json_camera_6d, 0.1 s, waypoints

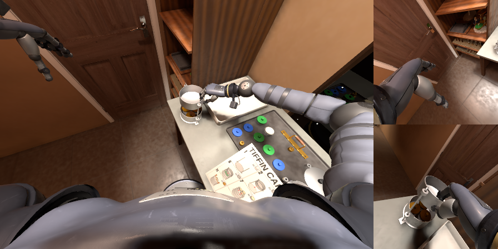R 91 -124 675, -36 38 85, -83 -54 -11, 0, tips 14 42 123, 22 54 125, 6 54 125, -10 43 56, -22 41 51. L -403 -189 391, 0 51 86, 1 86 -51, 96, tips 15 12 123, 21 -106 124, 4 -106 125, -13 -107 122, -28 -104 102. Base. Camera 1484, 0 -51 -86
{"right": {"position": [0.091, -0.124, 0.675], "rotation": [-0.422, 0.750, -0.509, -0.831, -0.545, -0.113], "gripper": 0.000, "thumb": [0.014, 0.042, 0.123], "index": [0.022, 0.054, 0.125], "middle": [0.006, 0.054, 0.125], "ring": [-0.010, 0.043, 0.056], "little": [-0.022, 0.041, 0.051]}, "left": {"position": [-0.403, -0.189, 0.391], "rotation": [1.000, -0.005, 0.003, 0.006, 0.862, -0.507], "gripper": 0.096, "thumb": [0.015, 0.012, 0.123], "index": [0.021, -0.106, 0.124], "middle": [0.004, -0.106, 0.125], "ring": [-0.013, -0.107, 0.122], "little": [-0.028, -0.104, 0.102]}, "base": [0.000, 0.000, 0.000]}

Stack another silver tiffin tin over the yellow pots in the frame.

{"right": {"position": [0.091, -0.107, 0.703], "rotation": [-0.422, 0.750, -0.509, -0.829, -0.546, -0.117], "gripper": 0.000, "thumb": [0.018, 0.076, 0.104], "index": [0.019, 0.034, 0.115], "middle": [0.005, 0.034, 0.112], "ring": [-0.011, 0.042, 0.056], "little": [-0.021, 0.041, 0.051]}, "left": {"position": [-0.403, -0.189, 0.391], "rotation": [1.000, -0.005, 0.003, 0.006, 0.862, -0.507], "gripper": 0.096, "thumb": [0.015, 0.012, 0.123], "index": [0.021, -0.106, 0.124], "middle": [0.004, -0.106, 0.125], "ring": [-0.013, -0.107, 0.122], "little": [-0.028, -0.104, 0.102]}, "base": [0.000, 0.000, 0.000]}
